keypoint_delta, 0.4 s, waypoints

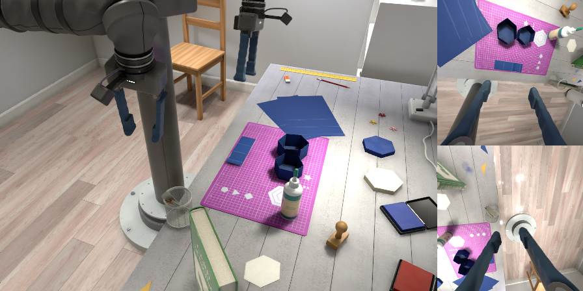R -160 395 567, -9 98 17, -96 -13 24, 43. L 73 422 889, -9 97 -24, -36 -26 -90, 88. Camera 667, -1 61 79, 100 1 0

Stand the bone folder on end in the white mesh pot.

R483486519499500502500499502 L500500500500500500500500501
